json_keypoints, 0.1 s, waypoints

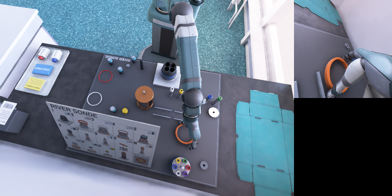R 771 356 22, 13 -13 -98, 77 64 2, 96, tips 15 -16 121, 21 104 124, 4 105 125. Base. Camera 909 216 732, -33 -15 -93, -36 93 -2
{"arm": {"points": [755.0, 372.3, 140.1, 726.7, 319.1, 21.2, 815.5, 393.7, 23.3], "thumb": [14.8, -16.5, 121.2], "index": [21.0, 104.5, 124.1], "middle": [4.1, 105.2, 125.0]}, "base": [0.0, 0.0, 0.000]}

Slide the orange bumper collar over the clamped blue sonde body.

{"arm": {"points": [754.1, 372.9, 139.2, 727.0, 320.5, 19.7, 815.6, 395.3, 23.1], "thumb": [14.8, -14.0, 121.8], "index": [21.0, 98.3, 125.3], "middle": [4.1, 95.7, 125.4]}, "base": [0.6, 0.0, 0.001]}
